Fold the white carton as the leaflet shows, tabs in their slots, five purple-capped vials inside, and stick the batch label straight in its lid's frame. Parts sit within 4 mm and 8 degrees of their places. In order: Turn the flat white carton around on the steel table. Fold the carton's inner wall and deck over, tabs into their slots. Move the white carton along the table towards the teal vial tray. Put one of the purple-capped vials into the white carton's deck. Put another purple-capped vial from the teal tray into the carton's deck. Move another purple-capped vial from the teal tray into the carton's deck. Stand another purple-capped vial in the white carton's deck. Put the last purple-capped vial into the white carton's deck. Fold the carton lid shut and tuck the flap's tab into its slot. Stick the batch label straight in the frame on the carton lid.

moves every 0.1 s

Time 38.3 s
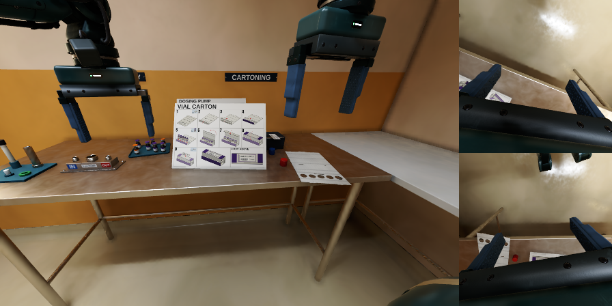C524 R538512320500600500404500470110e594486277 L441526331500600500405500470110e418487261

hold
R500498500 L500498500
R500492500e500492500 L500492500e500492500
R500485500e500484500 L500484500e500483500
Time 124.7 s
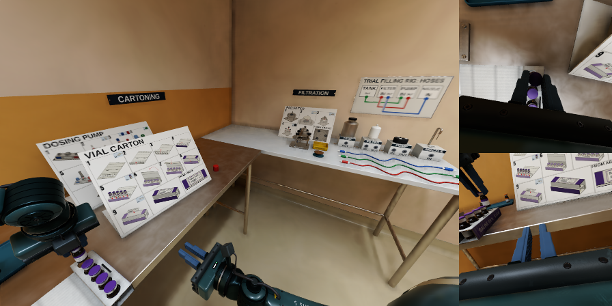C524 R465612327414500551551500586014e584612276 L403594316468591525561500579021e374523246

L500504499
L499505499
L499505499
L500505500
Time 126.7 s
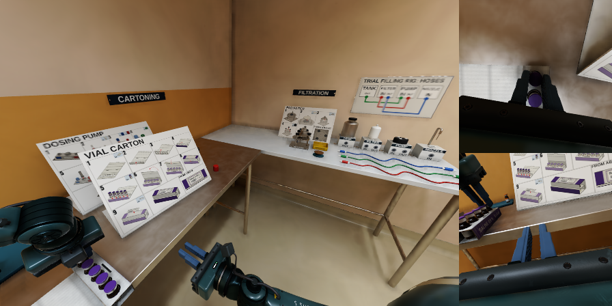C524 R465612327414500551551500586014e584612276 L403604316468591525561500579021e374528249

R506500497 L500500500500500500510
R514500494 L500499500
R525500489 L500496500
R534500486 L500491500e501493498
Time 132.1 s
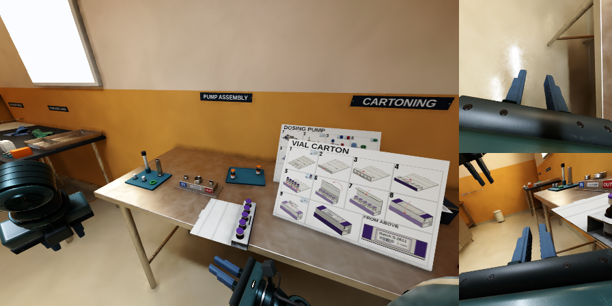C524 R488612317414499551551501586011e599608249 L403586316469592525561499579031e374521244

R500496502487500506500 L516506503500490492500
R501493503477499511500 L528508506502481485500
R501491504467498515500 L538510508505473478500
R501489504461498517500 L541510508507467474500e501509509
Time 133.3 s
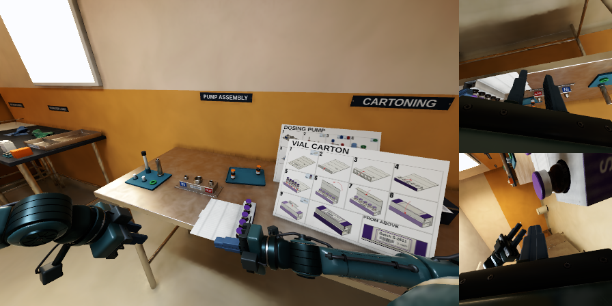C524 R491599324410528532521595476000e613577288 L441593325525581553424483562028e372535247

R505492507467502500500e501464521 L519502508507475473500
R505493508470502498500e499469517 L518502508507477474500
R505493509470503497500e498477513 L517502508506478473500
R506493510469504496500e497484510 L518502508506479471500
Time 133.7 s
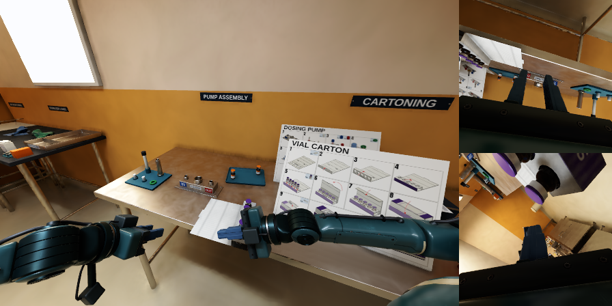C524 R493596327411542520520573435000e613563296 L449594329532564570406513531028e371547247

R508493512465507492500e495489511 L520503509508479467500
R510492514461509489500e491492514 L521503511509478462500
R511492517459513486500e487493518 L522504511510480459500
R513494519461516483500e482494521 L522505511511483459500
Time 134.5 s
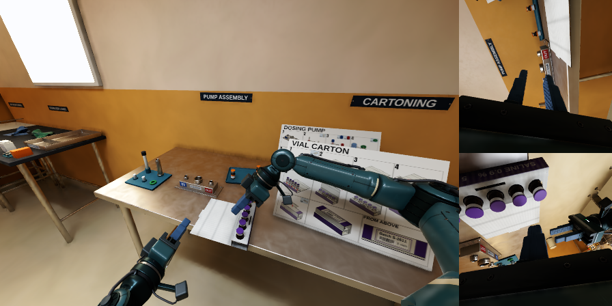C524 R505591343441580489482473405000e601555311 L467598337531505595460591508028e391600239

R516500527475531475500 L505502502503499491500e514515493
R516501528477533476500 L502501500501500497500e503503499
R515502528480535477500
R514502528482537477500
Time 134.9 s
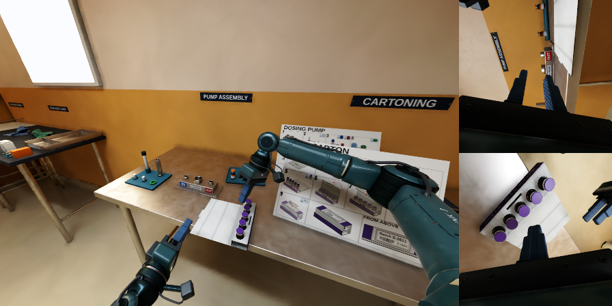C524 R512592355465592481430461440000e589550319 L468599337530500595468594510028e394604237

R513502528484537477500
R511502528486538478500e468487514
R509502527487538480500e466488511
R508504526488536481500
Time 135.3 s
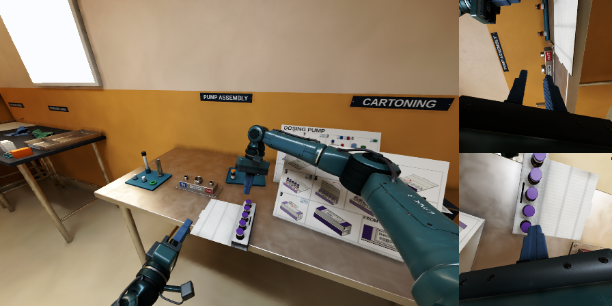C524 R517593367483595473402482497000e575545326 L468599337530500595467594510028e395604237

R506509520491528485500
R503512514494520490500
R502513507497511495500
R501512503499504498500
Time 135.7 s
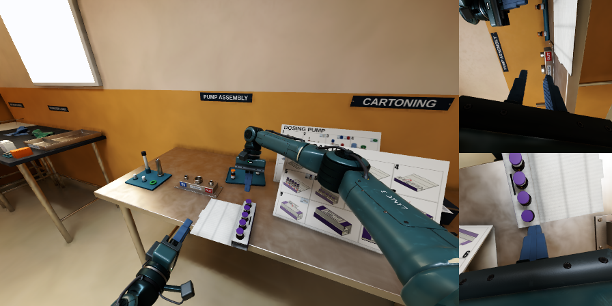C524 R518597373490594467404500530000e564546328 L468599337530500595467594510028e394604237

hold
hold
R500500500
hold
L500501501
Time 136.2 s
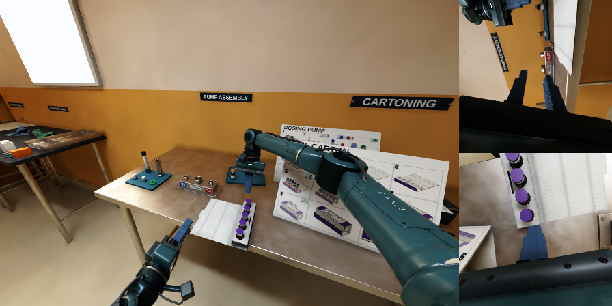C524 R518599374490594467405500530000e564547328 L468599337530500595467594510028e394604237

R502504499 L500506501
R503508499 L501513500
R504514499 L502524500500501500500e514516485
R503517499 L501530502e524523478
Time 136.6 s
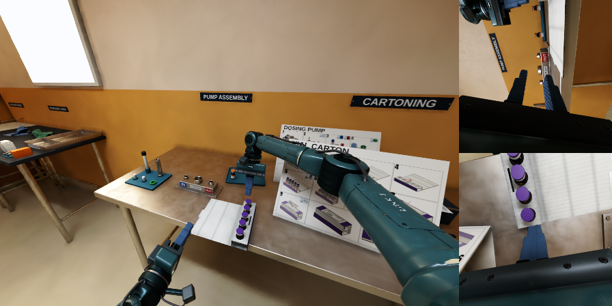C524 R520602373490594467405500530000e565548328 L469604338531500595467594511028e398607234

R502518499 L502529505e528523481
R500516499 L503522508e527518488
R500514500 L503512511e519510498
R500510500 L503503511e511505505
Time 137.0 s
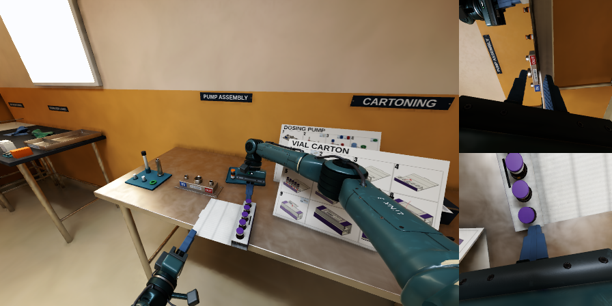C524 R520608373490594467405500530000e565551328 L470614341531500595468594511028e408615228

R500509500 L503498509e504501507
R500510501 L502499506e500500506
R500510500 Le499499503
hold
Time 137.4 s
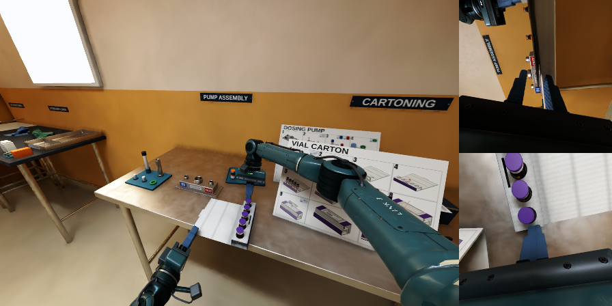C524 R520608373489594467405500530000e565552328 L471613343531500595468594511028e410615231

hold
hold
L500500501500500500472
hold
hold
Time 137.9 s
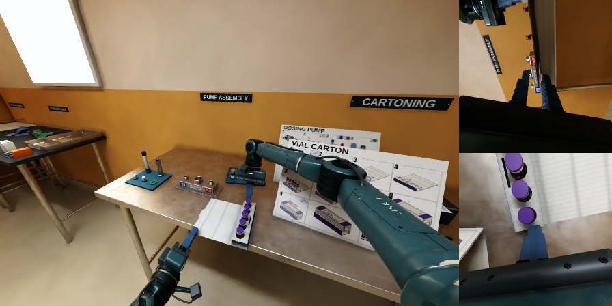C524 R520608373489594467405500530000e565552328 L471613343531500595467594511016e410615231

R500510500
hold
hold
hold
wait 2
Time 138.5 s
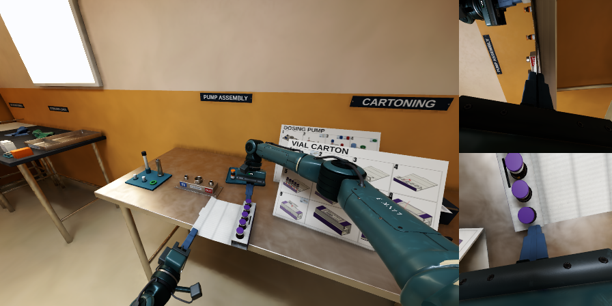C524 R520608373489594467405500530000e565552328 L471613343531500595468594511001e410615231

hold
L500497501501500506500
L501492501504500512500
L503486500507500520500
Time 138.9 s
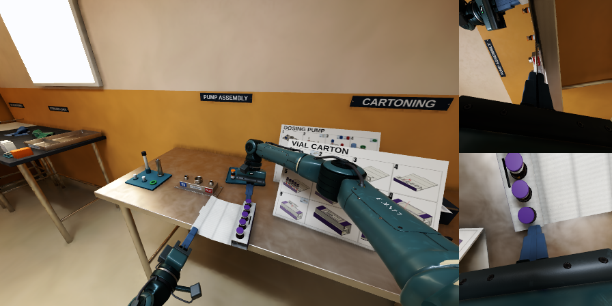C524 R520608373489594467405500530000e565552328 L471611343532500595457589514001e407613233

L505480500509500528500
L507479499510500533500
L508480499512500535500
L510481498512500537500e486479526
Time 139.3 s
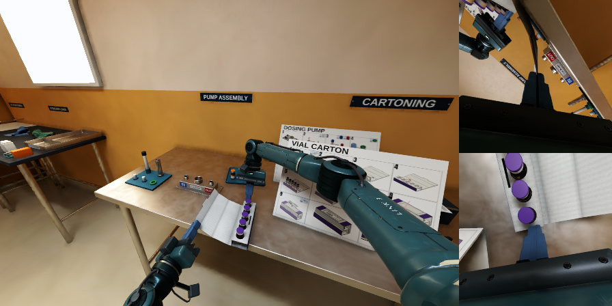C524 R520608373489594467405500530000e565552328 L474602342532500595421555526001e399605242

L512482498512500537500e488478527
L513484497513500536500e493480525
L515485497513500536500
L516486497513500536500
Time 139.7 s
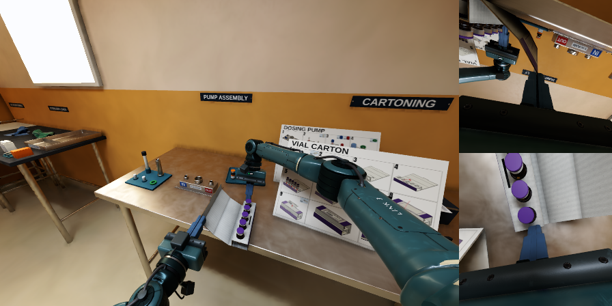C524 R520608373489594467405500530000e565552328 L480595340531501595405501531001e395596254

L517488497513500537500
L519489496513501536500e504482525
L519491496512501536500e506482525
L519493496512501536500e509483524
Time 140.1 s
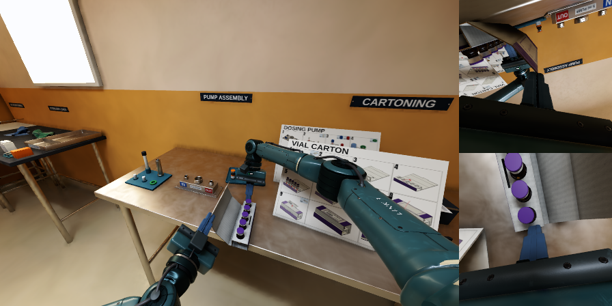C524 R520608373489594467405500530000e565551328 L487590338531501595420447527001e397589264

L520496495513501536500e511484523
L520497495513501536500e513484523
L520499495512501536500e514484522
L519500495512501536500e515483522
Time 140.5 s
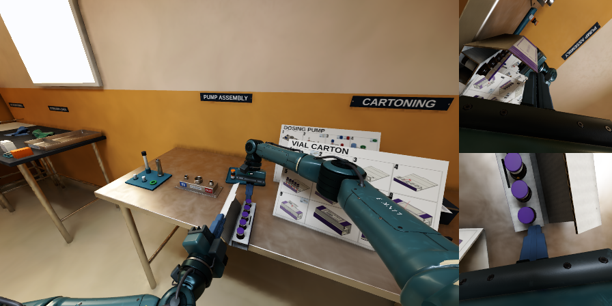C524 R520608373489594467405500530000e565552328 L495589335531501595460410514001e403582274

L518502495512501536500e516482521
L518504495512501536500e516483519
L517505495512502536500e518481518
L516507496512502536500e518481517
